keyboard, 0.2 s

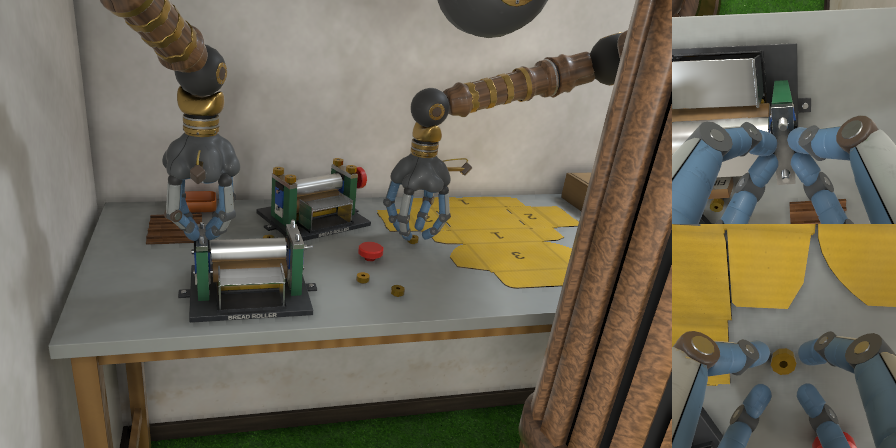R 216 556 1220, 0 100 -1, -52 -1 -86, 45, tips 0 -32 179, 32 0 179, 0 32 179, -32 0 178. L -214 458 947, -2 100 -1, -59 -2 -81, 17, tips 0 19 176, 18 -5 176, 3 -18 175, -19 5 176. Base. Camera 594, 3 41 91, 100 -6 0

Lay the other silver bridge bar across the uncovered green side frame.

L> a1 f1 x15
